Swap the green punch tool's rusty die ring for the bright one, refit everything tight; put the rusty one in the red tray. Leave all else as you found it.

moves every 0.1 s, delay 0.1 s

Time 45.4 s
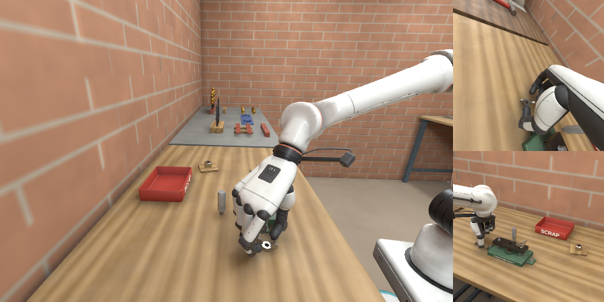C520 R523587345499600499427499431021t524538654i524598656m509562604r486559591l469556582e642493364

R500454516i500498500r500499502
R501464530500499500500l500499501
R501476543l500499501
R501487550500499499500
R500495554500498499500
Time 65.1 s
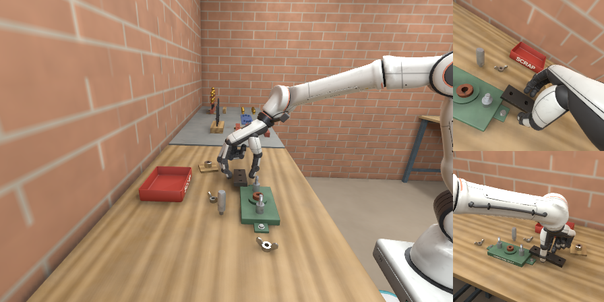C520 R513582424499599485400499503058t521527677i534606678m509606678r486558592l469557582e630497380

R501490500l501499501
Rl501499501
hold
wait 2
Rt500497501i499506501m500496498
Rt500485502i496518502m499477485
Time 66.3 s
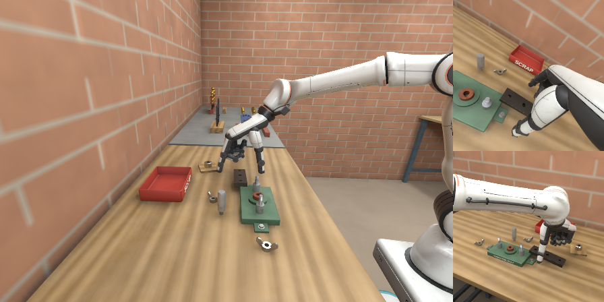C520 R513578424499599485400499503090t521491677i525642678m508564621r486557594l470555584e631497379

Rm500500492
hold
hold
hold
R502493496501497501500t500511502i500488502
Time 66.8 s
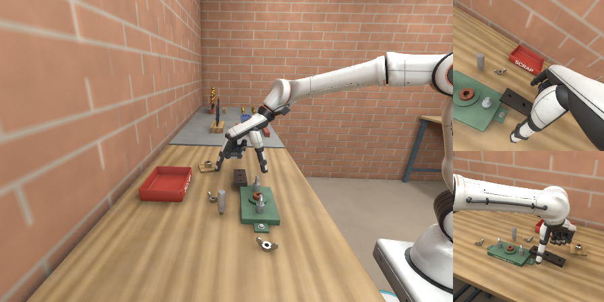C520 R513578424499599485400499503099t521484675i522648676m508562606r486557594l470555584e631497379

R503487491501494501500t500516502i500482502
R505487482502490501500t500516501i500483501
R507493475503486501500t500511500i500488500
R510497469503484501500t500509500i500488500
R511499467503484501500t500512500i500487500
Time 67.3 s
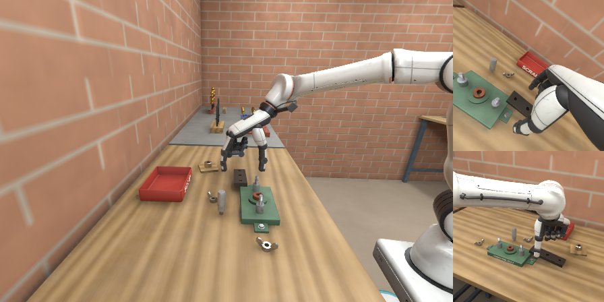C520 R515574417499599489401498489072t522502677i522628678m508562605r486557594l470555584e633496377

R511499465503483501500t500511500i500488499
R511499465502483501500t500509500i500488491
R511499465502483501500t500508498i500488483
R511500465502484500500t500509494i502488481
R510500468502485500500t500510486i502491487
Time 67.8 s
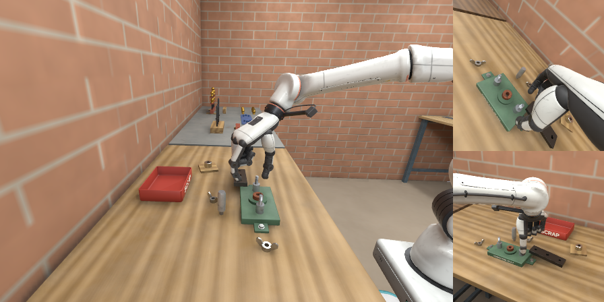C520 R520574398499600495409497459046t522517677i522607669m508562605r486557594l470555584e638494372

R509502473502485501500t501509483i501497494
R506505482501489501500t499504491i500498499
R503507490501493500500t501505490
R502506497500496499500t501505494
Ri500499500
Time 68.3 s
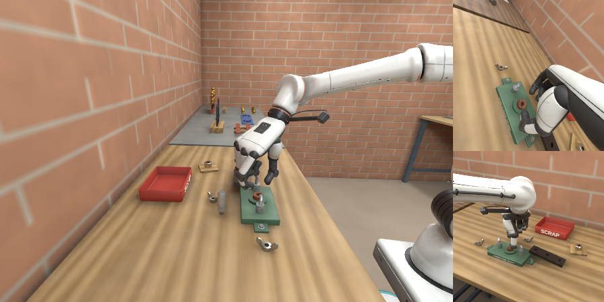C520 R523576386498600500421499439030t522529660i524599657m508562605r486557594l470555584e640494370

Rt501503499
Rt500498502
R500500500t500503499i501495498m501500499r500500499l500500499
R500504500t500502500i500499500m501500500r500501500l500500501
R500509500l500500501
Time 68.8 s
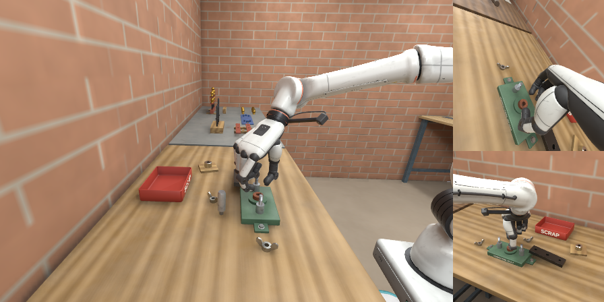C520 R523577386499600499422499438023t523534655i524596656m509562605r486557593l470555584e639494370

R500513500m500500501r500500501l500500501
R500515500i500501500
R500513500
R501511500
Rt500500499
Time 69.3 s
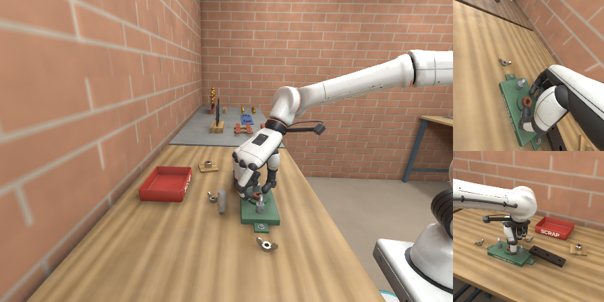C520 R523584386499600499422499438022t523536655i524597656m509562606r486557594l469555585e638494371

R501501500
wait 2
Rt501503500i500497500
Rt501505500i501495500
hold
Ri500495500
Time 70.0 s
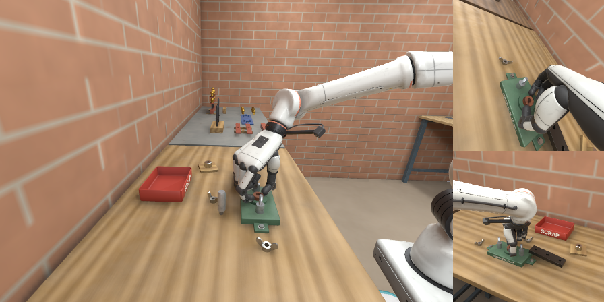C520 R523585386499600499422499438017t524539654i524594656m509562606r486557594l469555585e637494371

Ri500495500
Rt500501500
Rt500502500i501495500
Rt500499500i500499500
Rt500503499i500496499m500500498r500500498l501500498
Rt501507497i501493496m500499495r500500496l501501496
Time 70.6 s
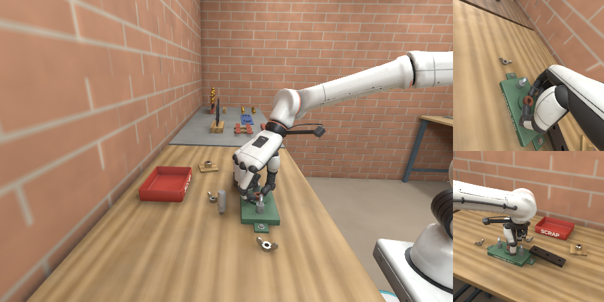C520 R523585386499600499422499438013t524541655i525589657m509562605r486557594l469555585e637494371

R501499500t501511496i502490495r500500496
R501494500m500500495r500500496l501501496
R501488500t501511496i502490496m500500495r500500496l501501496
R501481500501500501500t501511497r500500496
R499477501m500500496r500501496l500501497
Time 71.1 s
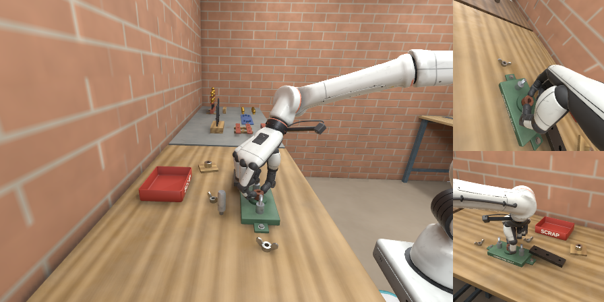C520 R523582386499600499421499438010t525543654i525588656m509562598r486557588l470557579e638494371

R489473504502499502500m500500496r500501496l500501497
R477473508502497504500
R466482511504496505500m500500496r500501496l500501497
R459492514505495507500
R455497515505494508500m500501497r499501497l500501497
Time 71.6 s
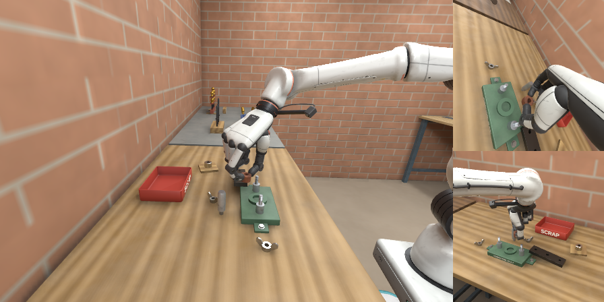C520 R511570390493600504425497434010t525543654i525588656m509562592r486558582l470558574e634495372

R456499515505495508500
R455500515505496507500m500502498r499502498
R455500515505496508500
R455500516505495508500
R455499516505495508500
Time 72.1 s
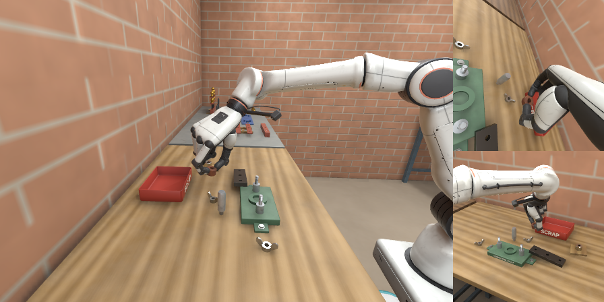C520 R486570399480597512432495427011t525543654i525588656m509564589r486560580l469559572e615503379

R454499516504495508500
R454500515504495508500
R455500516505496508500
R456501515505496509500
R459504514505495509500
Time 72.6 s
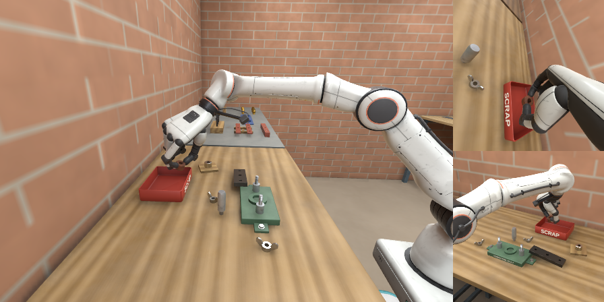C520 R461570408468593518439494421011t525543654i525588656m509564589r486560579l469559572e595519387

R463508513505495508500
R475511509504497507500
R488514505502498505500
R497507502501499503500
R500502501
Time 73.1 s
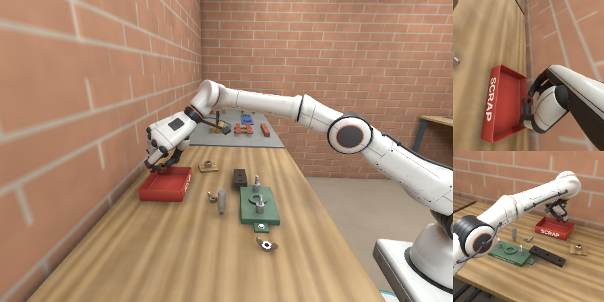C520 R447575413458588521445494417011t525543654i525588656m509564589r486560579l469559572e583536392

hold
hold
hold
hold
R503506498
R504514496
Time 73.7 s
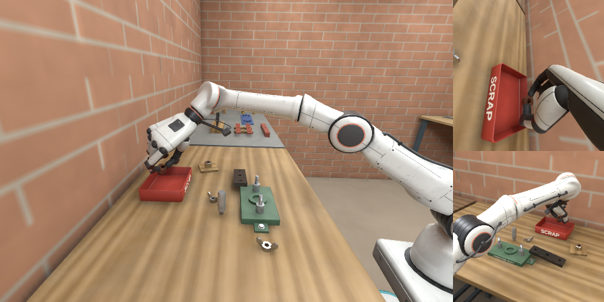C520 R447576413458588521445494417011t525543654i525588656m509564589r486560579l469559572e583535392

R503518497
R502518499
R502515500
R501513500
R501507500
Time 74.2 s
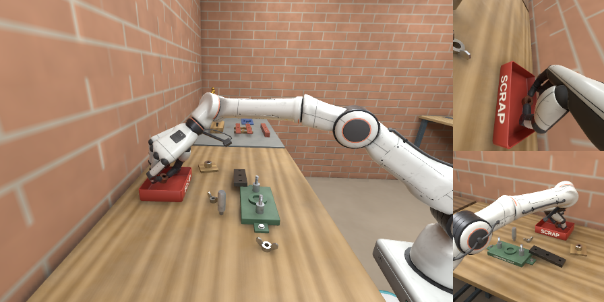C520 R447585412458588521445494417011t525543654i525588656m509564589r486560579l469559572e585531391

hold
hold
hold
Rt501508497i501492497r500501500
Rt500503499i500497499
Rt500499500i500501500r500500499
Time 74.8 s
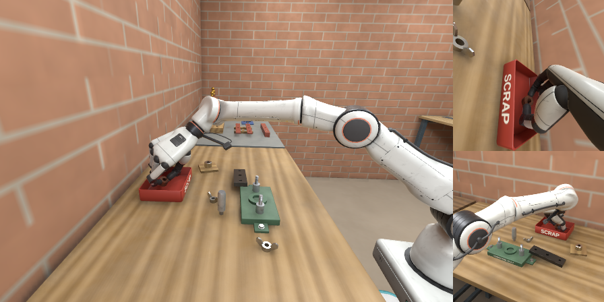C520 R447587412458588521445494417011t525543654i525588656m509564589r486560580l469559572e585531391

Rt500498500i500501500r500499500
Rt500498500i500502500
Rt500498500i500502500
Rt499494501i499506499m500499503r500500502l500499502
Rt499493501i499509500m500499508r500497504
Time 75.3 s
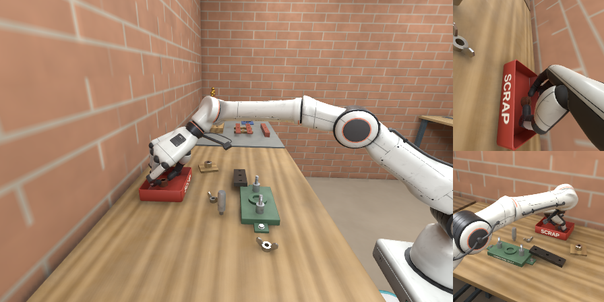C520 R447587412458588521445494417016t525540654i525591657m509564589r486559580l469559572e585531391

Rt499494500m500497511r500498508l500499506
Rm500498510r500499506l502496506
Rm500500508r500500504l501498508
Rm500501505r500500503
R501497500r500500503l500501504
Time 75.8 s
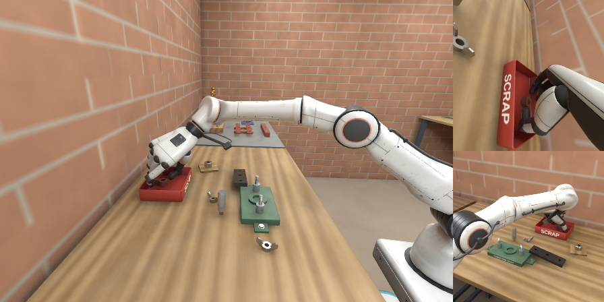C520 R447587412458588521445494417026t523533655i524599657m509561603r486557588l470555581e585531391

R501490500m500500502r500500503l501500503
R502482501500501500500r500500503
R510478510500503500500r500500503
R519479519500506500500
R527486527500507499500
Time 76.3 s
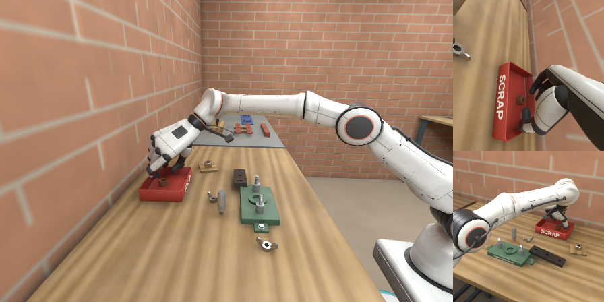C520 R449581414458588522443494418026t523533655i524599657m509562605r486557592l470556585e587530391

R532493532500508499500
R533499534499508499500
R533498534499508499500
R533498535500508498500
R534498534500508498500
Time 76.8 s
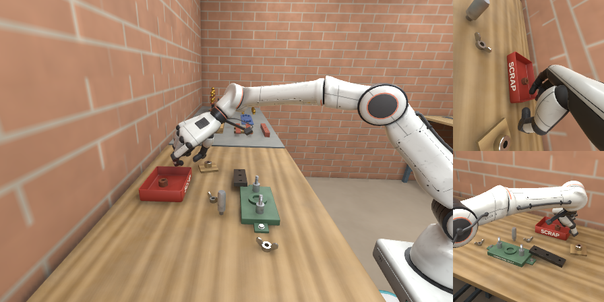C520 R467577433463589527431493428026t523533655i524599657m509562605r486557593l470556585e600517392

R532498532500507498500
R529498529500507498500
R521499522500505499500
R514499514500503499500
R507499506500502499500
